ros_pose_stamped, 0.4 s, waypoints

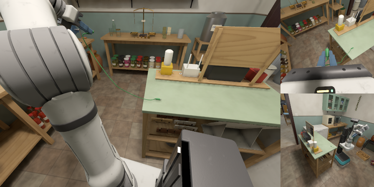R 330 -428 1263, -23 -71 -66, -95 32 -2, 12. Base. Head -75 40. Camera -55 68 1369, 20 -74 -64, -97 -26 0
pose: {position: {x: 0.3297, y: -0.4283, z: 1.2634}, orientation: {x: 0.527, y: -0.744, z: 0.247, w: 0.327}}
gripper: {position: 0.0116}
base: {forward: 0.0000, left: 0.0000, turn_left: 0.000}
head: {pan: -1.308, tilt: 0.700}

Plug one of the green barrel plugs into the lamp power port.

pose: {position: {x: 0.3310, y: -0.4282, z: 1.2632}, orientation: {x: 0.528, y: -0.745, z: 0.248, w: 0.324}}
gripper: {position: 0.0003}
base: {forward: 0.0910, left: -0.0060, turn_left: -0.142}
head: {pan: -1.305, tilt: 0.699}
